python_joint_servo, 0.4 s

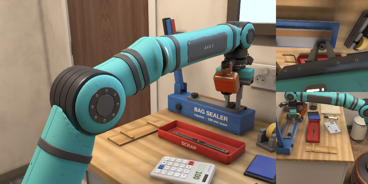R joints -18 26 60 0 93 167, 874 265 98, 0 0 -100, 52 -85 0, 25. Base. Camera 246 -423 417, 37 88 -29, 92 -39 -4
arm.servo_j([-0.315, 0.462, 1.054, 0.002, 1.618, 2.908])
arm.gripper.move(0.025)
base.move(0.000, 0.000, 0.000)

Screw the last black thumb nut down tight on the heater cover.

arm.servo_j([-0.314, 0.462, 1.053, 0.001, 1.621, 2.835])
arm.gripper.move(0.000)
